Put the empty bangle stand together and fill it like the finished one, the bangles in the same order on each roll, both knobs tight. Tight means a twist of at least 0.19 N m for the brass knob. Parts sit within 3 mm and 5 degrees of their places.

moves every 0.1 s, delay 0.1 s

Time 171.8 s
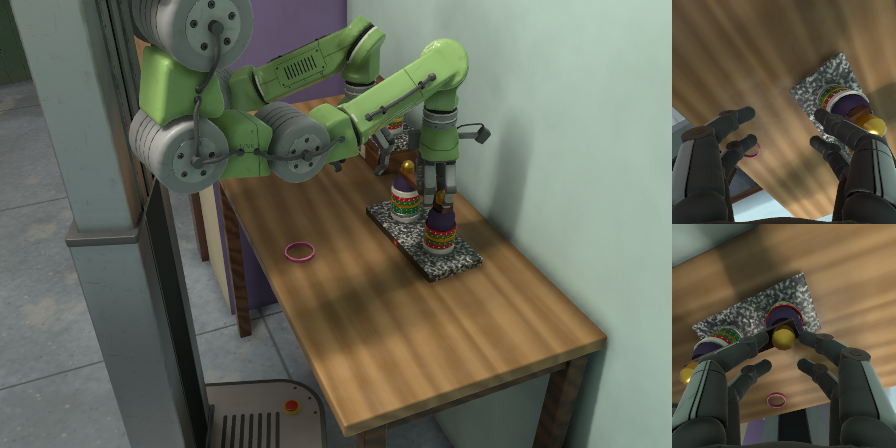C536 R539670508500600500516500401032t519476647i518524646m482524647r482477646e476618464 L505672542500600500597500477065t518541646i518460646m482459647r482540647e432633546

R503499492500449500500e499486497 Le500501500
R501499496500468500500
hold
hold
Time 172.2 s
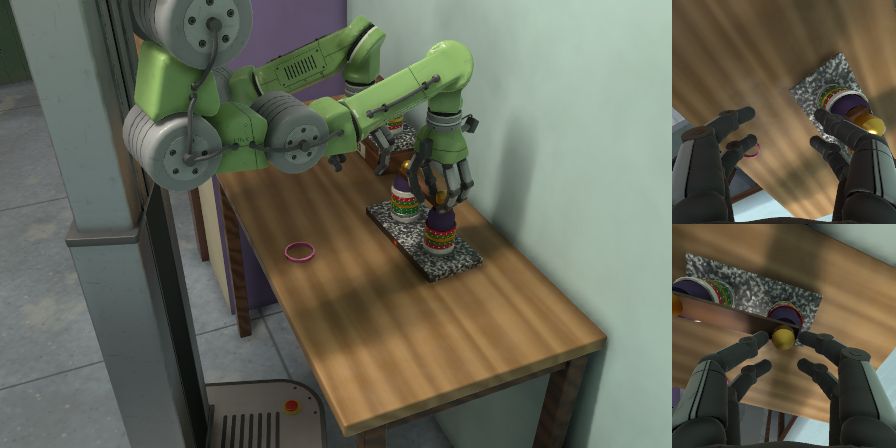C536 R540670506500600500569500428032t519476647i518524646m482524647r482477646e476613463 L505672542500600500597500477065t518541646i518460646m482459647r482540647e432633546

hold
Rt500506500i500495501m500494500r500505501
R499499499500501500500t500511500i500490500m500490500r500510500
R499499499500502500500t500505498i500494498m500493498r500506498
R499499499500502500500t500515494i500478491m500478491r500521491
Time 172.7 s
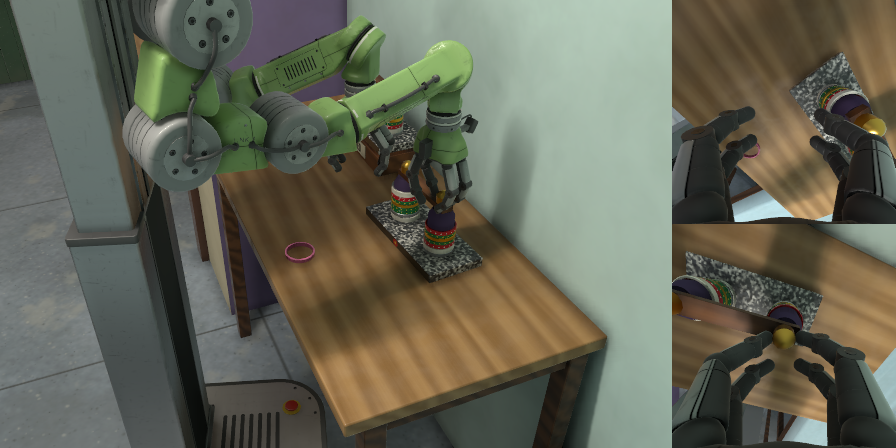C536 R540670506500600500568500427022t519482647i518519647m482517647r482482647e476613463 L505672542500600500597500477065t518541646i518460646m482459647r482540647e432633546

R499500500500503500500t499526486i500465480m500467480r500533481
R499499500500504500500t499532482i500458473m500463475r500537476
R498498500500509500500t500532482i500458473m500471480r500530480
R498498501501516499500t500533482i500457473m500470480r500530480
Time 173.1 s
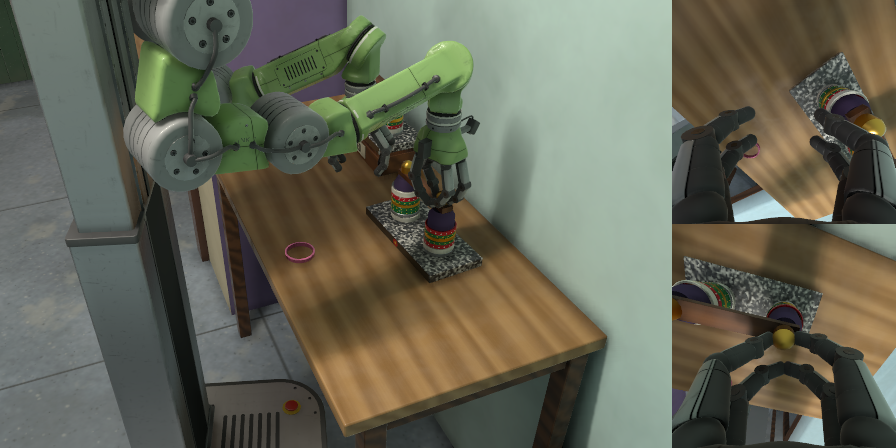C536 R539670506499600500564500423017t518483646i518517645m482505641r482495641e476613463 L505672542500600500597500477065t518541646i518460646m482459647r482540647e432633546

R497498504501532499500
R497498506500547500500t500532482
R498498507500554500500t501531483i500458474m500471480r500529481
R500498507500555499500t501530483i500459475m500472481r500528481
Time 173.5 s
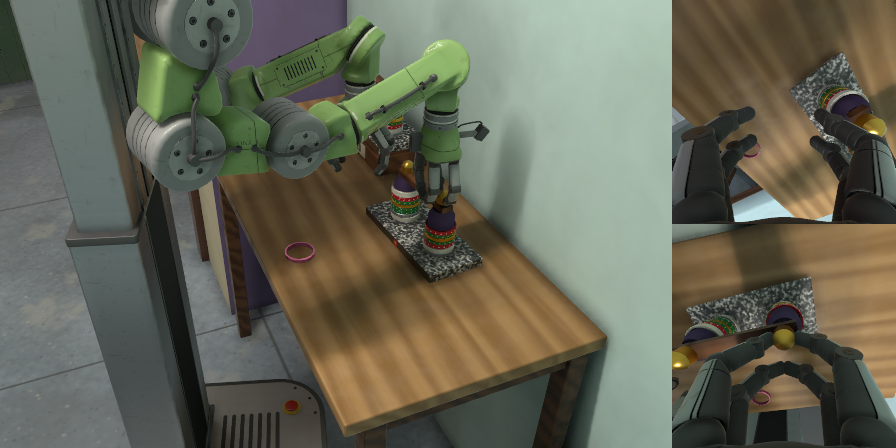C536 R538670509499600500514500401017t518484646i518517645m482505641r482495641e476616464 L505672542500600500597500477065t518541646i518460646m482459647r482540647e432633546

R501498507500555499500t500529484i500460476m500473482r500527482
R503499507500555500500i500461477m500474483r500526483
R504498505500555500500
R505498504500555499500t501528485
